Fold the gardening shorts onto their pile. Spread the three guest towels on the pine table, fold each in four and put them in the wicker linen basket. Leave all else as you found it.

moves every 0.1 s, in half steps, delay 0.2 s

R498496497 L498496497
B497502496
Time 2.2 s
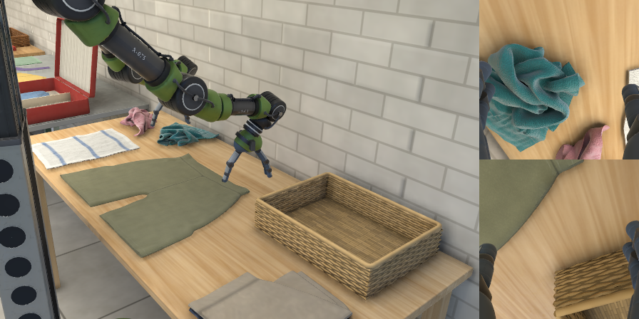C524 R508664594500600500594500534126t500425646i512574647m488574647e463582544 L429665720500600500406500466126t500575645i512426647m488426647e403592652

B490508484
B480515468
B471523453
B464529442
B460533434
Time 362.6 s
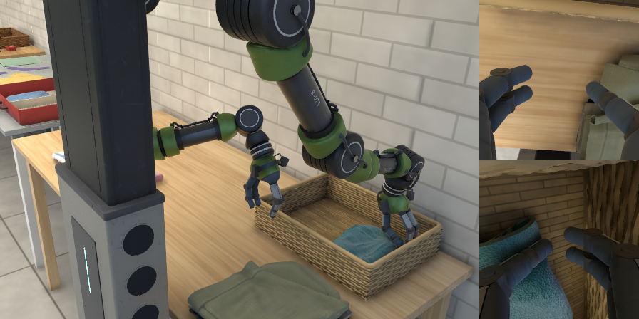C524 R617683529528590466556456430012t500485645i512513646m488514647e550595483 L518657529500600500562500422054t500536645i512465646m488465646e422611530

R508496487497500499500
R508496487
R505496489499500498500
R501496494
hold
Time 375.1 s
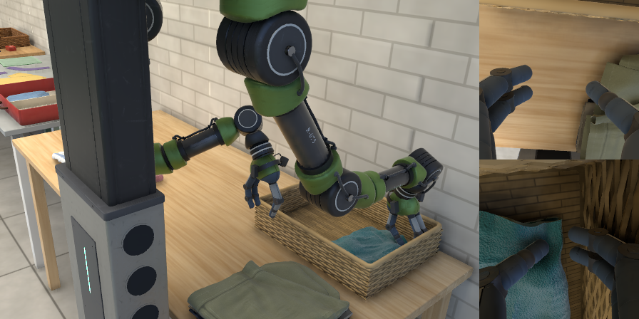C524 R618682527519596478560471425026t500478645i512521646m488521646e549613476 L517657529500600500562500422054t500536645i512465646m488465646e425626530

R495482503501500502500i500499500m500499500
R493470504505500504500
R492460505509500506500t500499500
R491454508509500506500t500502500
R483450514511500510500t500503500
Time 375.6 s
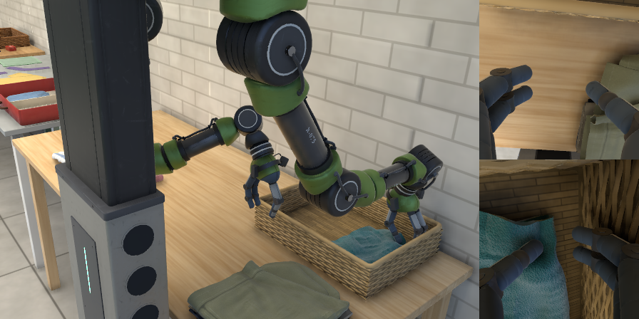C524 R617679528518596478560472425030t500474646i512521646m488521647e549613476 L517657529500600500562500422054t500536645i512465646m488465646e425626530

R474446522512500511500t500503500
R467442526515500512500
R464442529515500512500t500501500
R464440529516500513500
R465444527515500512500
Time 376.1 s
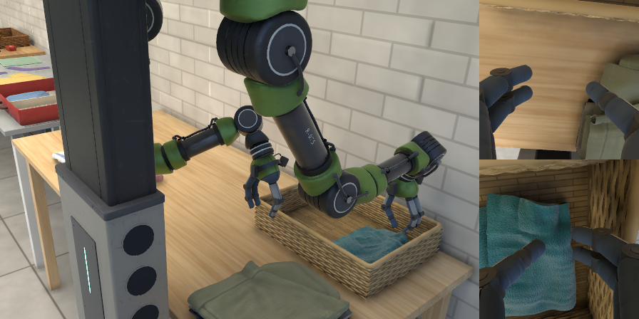C524 R612668533510599488562484423026t500477646i512521646m488521647e548614475 L517657529500600500562500422054t500536645i512465646m488465646e425626530

R474458519511500510500
hold
hold
hold
hold
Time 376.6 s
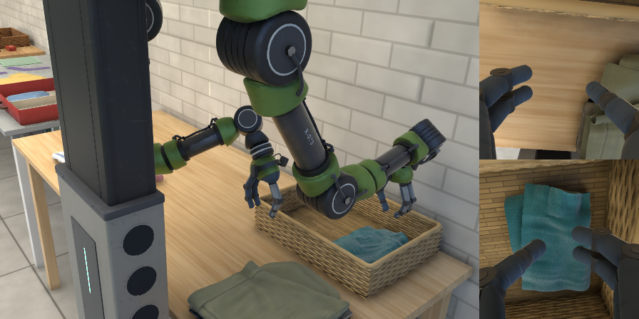C524 R608661537504600495563493422026t500478646i512521646m488521647e547614475 L517657529500600500562500422054t500536645i512465646m488465646e425626530

R499506496496500498500
R500516493494500494500
R499530491490502492500
R498538489489502490500
R500544488487500492500
R501546490489500490500
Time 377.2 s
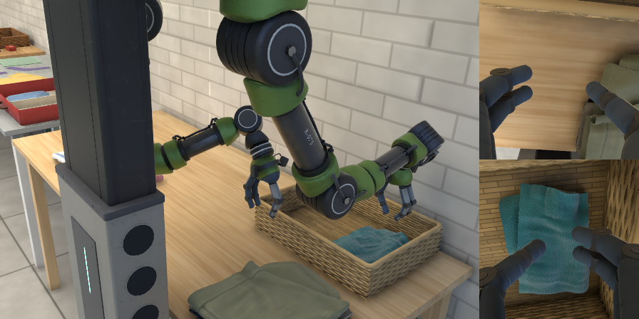C524 R608664536507599491562488422026t500478646i512521646m488521647e546615475 L517657529500600500562500422054t500536645i512465646m488465646e425626530

R499548491489500490500
R497548492490500492500
R497548495490500492500
R497548495493500493500
R498540497
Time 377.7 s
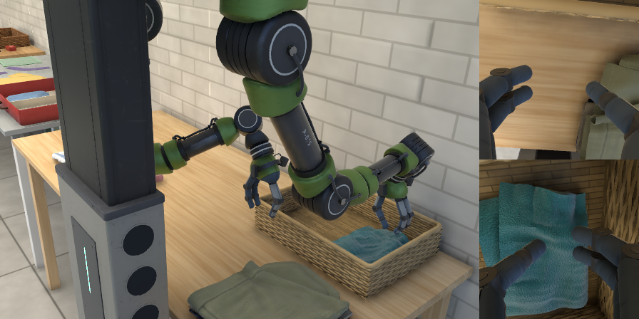C524 R608675534513598483561478424026t500478646i512521646m488521647e544615476 L517657529500600500562500422054t500536645i512465646m488465646e425626530

R498532497498500497500
R498518497
hold
hold
R497498499
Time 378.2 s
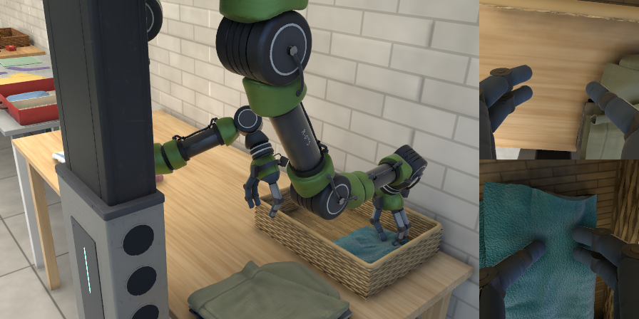C524 R608682533516597480560474424026t500478646i512521646m488521647e544615476 L517657529500600500562500422054t500536645i512465646m488465646e425626530

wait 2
R496496501
R492496503
R489496505
R487498506
R487496509
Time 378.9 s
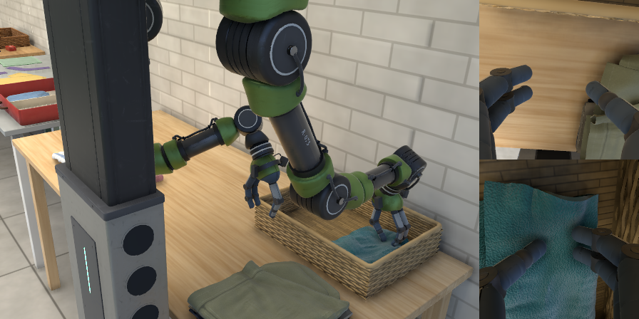C524 R608683534516597480560474424025t500478645i512521646m488521647e543616476 L517657529500600500562500422054t500536645i512465646m488465646e425626530

R485496510t500499500
R485496510
R484496508
R484496508
R486496507
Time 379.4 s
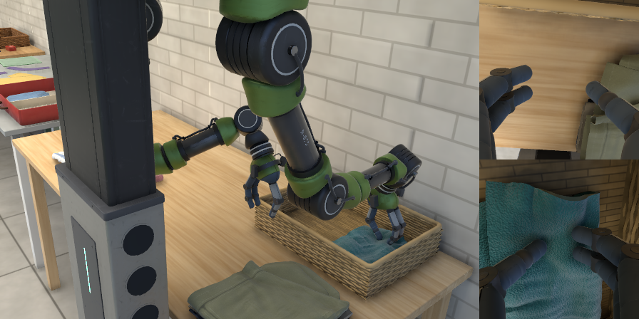C524 R605683535516597480560474424025t500479645i512521646m488521647e542616476 L517657529500600500562500422054t500536645i512465646m488465646e425626530

R488496508t500498501
R490496507
hold
hold
R497498499t500499500
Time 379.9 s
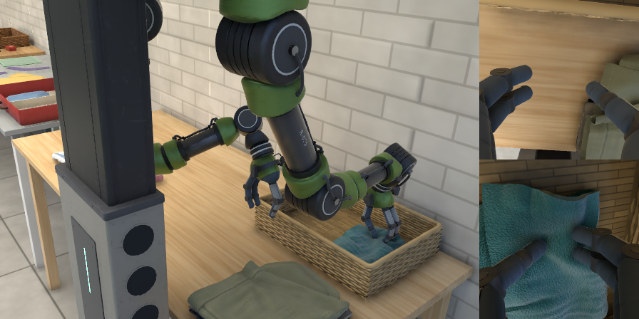C524 R603682537516597480560474424026t500478646i512521646m488521647e541616476 L517657529500600500562500422054t500536645i512465646m488465646e425626530

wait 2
R499482498501500502500t500490500i500508500m500508500
R499468498504500502500t500488500i500509500m500509500
R500456500505500504500t500487499
R501454502508500504500t500496500
R505456511511500510500t500501500
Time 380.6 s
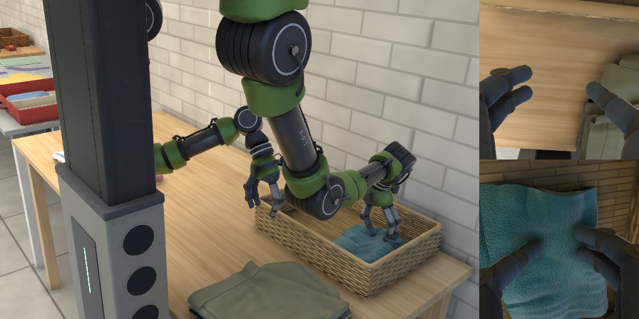C524 R602680537515597481560475424038t500471646i512526647m488526647e541616476 L517657529500600500562500422054t500536645i512465646m488465646e425626530

R505458523515500512500t500504500
R508458531516500513500
R508460533517500515500
R508460533519500514500
R508462533519500514500
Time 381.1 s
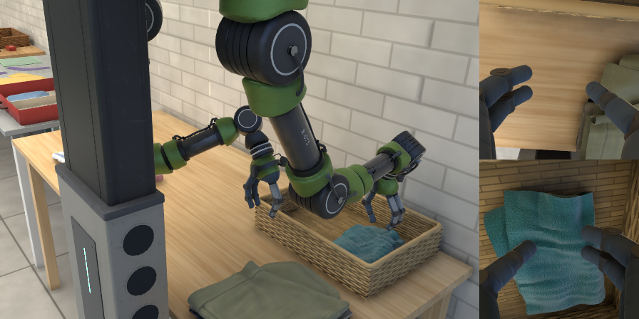C524 R603672541509599489562486423044t500468645i512530646m488530647e544615477 L517657529500600500562500422054t500536645i512465646m488465646e425626530

R504472521
L499498498
hold
R498496501501500502500
hold
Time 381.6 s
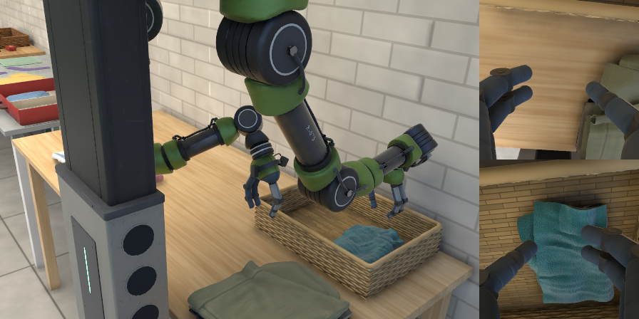C524 R605666547501600499562499422044t500469645i512530646m488530647e548612479 L518657529500600500562500422054t500536645i512465646m488465646e425626530

hold
hold
R489496495t500505500i500495500m500495500
R478498493
R466498489m500495500
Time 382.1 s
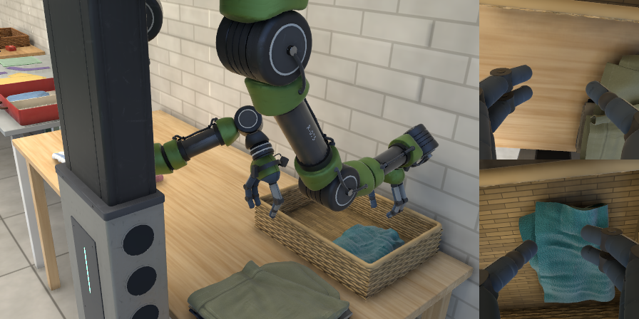C524 R604666547500600500562500422042t500470645i512529646m488529647e548612479 L518657529500600500562500422054t500536645i512465646m488465646e425626530

R457500485500498500500t500501500i500499500m500499500
R447500482t500507498i500495499m500494499
R441504479t500502500i500498500m500498500
R437504477t500506499i500495499m500495499
R436506475t500498501i500501500m500501500
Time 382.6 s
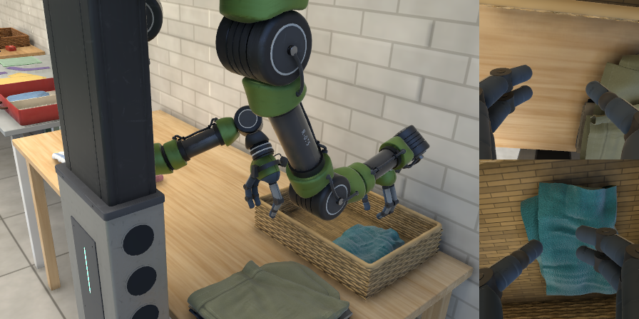C524 R596666544500600500563500422029t500477644i512523646m488522646e541617474 L518657529500600500562500422054t500536645i512465646m488465646e425626530

R438506474t500499501i500500501
R438508474i500501501
R439508473500502500500
R438510471499502498500
R438512471
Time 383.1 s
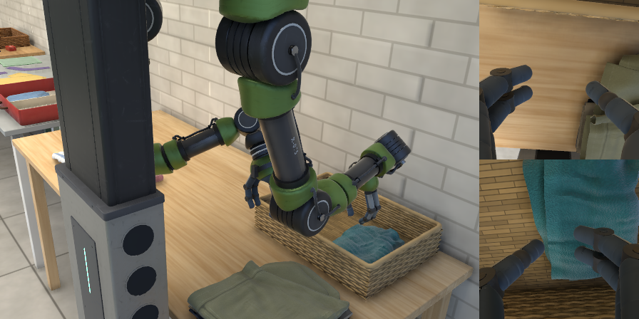C524 R582668539500600500563500422030t500476646i512523647m488523646e531622467 L518657529500600500562500422054t500536645i512465646m488465646e425626530

R437516470498500497500
R440520470498498497500
R441522469495498496500
R445526471
R451528472496500498500
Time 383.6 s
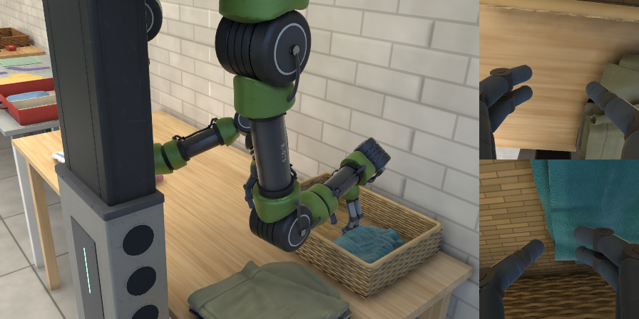C524 R570672533502600498563497422030t500476646i512523647m488523646e520626459 L518657529500600500562500422054t500536645i512465646m488465646e425626530

R457532475496500498500
R465532480496500498500
R475528483
R481524486
R490514492
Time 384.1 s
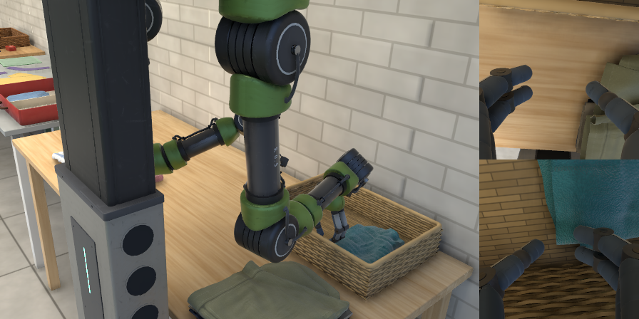C524 R561679528504600495563494422030t500476646i512523647m488523646e514627452 L518657529500600500562500422054t500536645i512465646m488465646e425626530

R493506497499500498500
R496500498
hold
hold
hold
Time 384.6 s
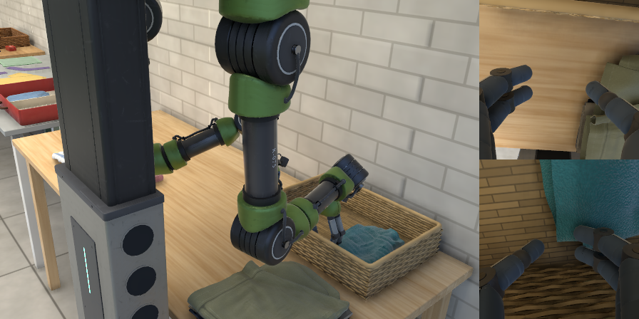C524 R560682527505600494563493422030t500476646i512523647m488523646e513627451 L518657529500600500562500422054t500536645i512465646m488465646e425626530

R501500502
R504504502499500498500
R505508504496502498500
R508510504495502496500
R508512504495500496500
R509512506495500496500
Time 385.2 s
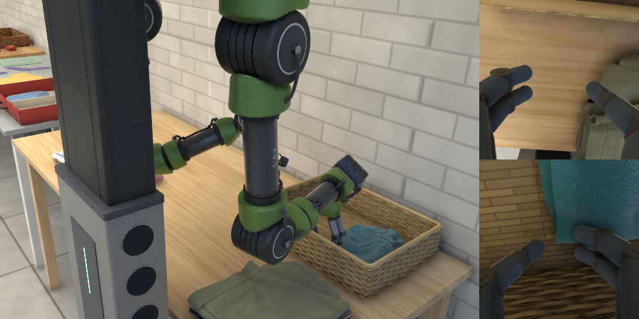C524 R561683528506600493562491422030t500476646i512523647m488523646e513627452 L518657529500600500562500422054t500536645i512465646m488465646e425626530

R508510504495500496500
R505508504
hold
R500502500499500498500
hold
